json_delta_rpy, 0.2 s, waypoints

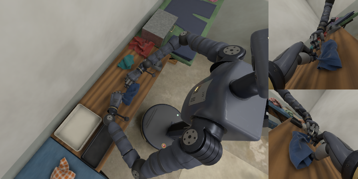R 495 24 30, 16 61 -77, 19 75 63, 26, tips 15 27 124, 24 68 125, 6 67 125, -10 40 66, -21 39 59. L 499 114 37, 18 -58 -79, -24 75 -61, 0, tips 15 -47 124, 26 -52 126, 4 -46 125, -13 -47 122, -28 -49 110. Base. Camera 311 347 876, 14 -35 -92, -85 -52 7

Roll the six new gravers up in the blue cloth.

{"right": {"position": {"x": -1.2, "y": 2.0, "z": 3.9}, "rotation": {"roll": 0.5, "pitch": 0.1, "yaw": 0.0}, "grip": 0.21, "thumb": {"thumb_x": 1.0, "thumb_y": 0.0, "thumb_z": 0.0}, "index": {"index_x": 0.0, "index_y": -1.0, "index_z": 0.0}, "middle": {"middle_x": 0.0, "middle_y": -1.0, "middle_z": 0.0}, "ring": {"ring_x": -1.0, "ring_y": 0.0, "ring_z": 0.0}, "little": {"little_x": 1.0, "little_y": 0.0, "little_z": 0.0}}, "left": {"position": {"x": -0.1, "y": 0.0, "z": 0.0}, "thumb": {"thumb_x": 2.7, "thumb_y": -22.0, "thumb_z": -9.4}, "index": {"index_x": -6.5, "index_y": 16.5, "index_z": -7.0}, "middle": {"middle_x": 0.6, "middle_y": 4.8, "middle_z": -2.6}, "ring": {"ring_x": 0.0, "ring_y": -0.7, "ring_z": 0.0}, "little": {"little_x": 0.1, "little_y": 0.0, "little_z": 0.0}}, "base": {"forward": 0.1, "left": 0.0, "turn_left": 0.0}}
